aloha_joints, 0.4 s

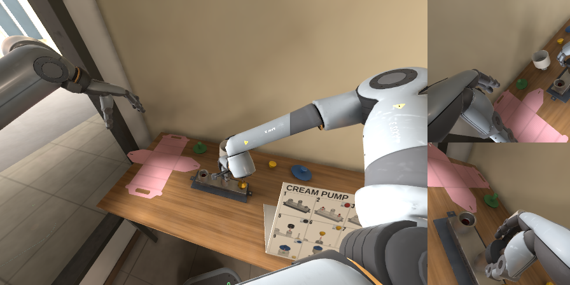R joints 96 67 -115 120 -139 50 -81, 489 -155 948, 1 0 -100, 100 -1 1, 52, tips 17 12 124, 27 81 125, 6 81 124, -13 40 67. L joints 62 70 -36 107 91 -74 6, 603 177 1234, 0 0 -100, -71 70 -1, 96, tips 17 13 122, 29 -106 123, 6 -107 125, -18 -107 121. Torso joints 744. Base. Camera 131 -19 1504, 71 -17 -69, -23 -97 0
[1.088, 1.214, -0.631, 1.872, 1.585, -1.295, 0.103, 1.00, 0.017, 0.013, 0.122, 0.029, -0.106, 0.123, 0.006, -0.107, 0.125, -0.018, -0.107, 0.121, 1.671, 1.163, -2.003, 2.101, -2.419, 0.880, -1.411, 0.54, 0.017, 0.012, 0.124, 0.027, 0.081, 0.125, 0.006, 0.081, 0.124, -0.013, 0.040, 0.067, 0.744, 0.000, 0.000, 0.000]

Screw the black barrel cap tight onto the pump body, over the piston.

[1.090, 1.212, -0.632, 1.871, 1.584, -1.296, 0.103, 1.00, 0.017, 0.013, 0.122, 0.029, -0.106, 0.123, 0.006, -0.107, 0.125, -0.018, -0.107, 0.121, 1.670, 1.169, -2.005, 2.095, -2.416, 0.871, -1.417, 0.46, 0.017, 0.016, 0.124, 0.026, 0.074, 0.125, 0.006, 0.077, 0.124, -0.013, 0.041, 0.066, 0.744, 0.000, 0.000, 0.000]
